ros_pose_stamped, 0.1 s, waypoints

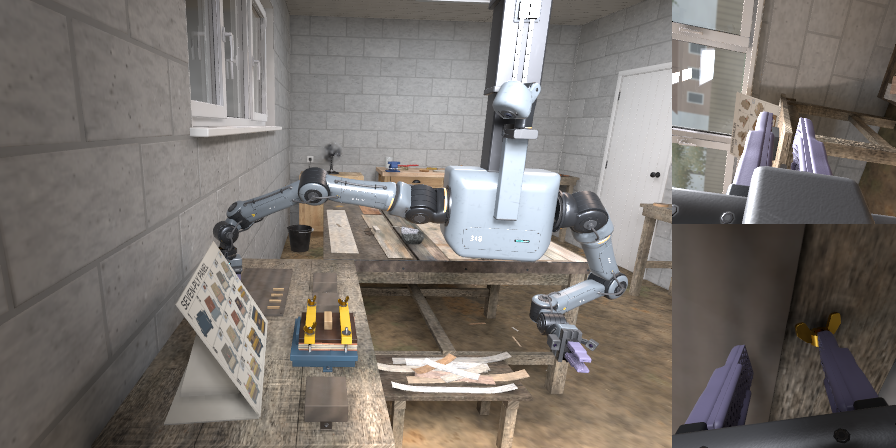R 91 -877 35, -1 0 -100, 49 -87 0, 55. L 326 172 19, 100 -1 -1, -1 -1 -100, 20. Base. Camera 1318 -353 597, -96 -12 -24, -13 99 3
right_pose: {position: {x: 0.0906, y: -0.8774, z: 0.0348}, orientation: {x: 0.967, y: 0.254, z: -0.004, w: 0.001}}
right_gripper: {position: 0.0550}
left_pose: {position: {x: 0.3258, y: 0.1716, z: 0.0191}, orientation: {x: -0.503, y: 0.503, z: -0.500, w: 0.494}}
left_gripper: {position: 0.0200}
base: {forward: 0.0000, left: 0.0000, turn_left: 0.000}

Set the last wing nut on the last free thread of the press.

right_pose: {position: {x: 0.0907, y: -0.8800, z: 0.0268}, orientation: {x: 0.967, y: 0.254, z: -0.003, w: 0.001}}
left_pose: {position: {x: 0.3266, y: 0.1715, z: 0.0194}, orientation: {x: -0.502, y: 0.502, z: -0.501, w: 0.495}}
